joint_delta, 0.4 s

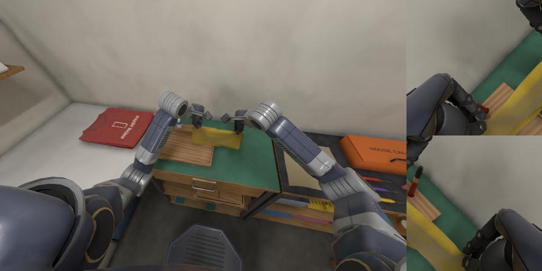R joints 28 63 -69 99 34 -84 44, 548 -61 155, 8 1 -100, 97 21 9, 0, tips 16 29 123, 23 42 123, 5 40 122, -10 43 56, -22 42 51. L joints 20 42 -36 102 20 -92 14, 550 118 155, 9 -3 -100, -97 23 -9, 0, tips 17 -30 123, 23 -43 123, 5 -39 121, -10 -43 56, -22 -42 51. Torso joints 550. Base. Camera 110 14 607, 63 12 -77, 18 -98 0

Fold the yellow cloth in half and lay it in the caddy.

R342524493406425527590500t502527490i496492495m499492495r500500500l501499500 L622472545494571556357500t502472489i495510495m499506496r500500500l501500501 B500500500
